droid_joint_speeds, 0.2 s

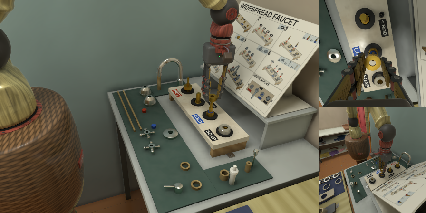R joints -13 27 30 77 0 47 -80, 655 145 149, -2 -1 -100, 100 5 -2, 34. Torso joints 253. Camera 398 -597 599, 8 83 -55, 100 -10 -1

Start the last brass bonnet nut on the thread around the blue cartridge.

[0.01, -0.01, 0.03, 0.02, 0.03, -0.09, -0.04, 0.78, 0.000]
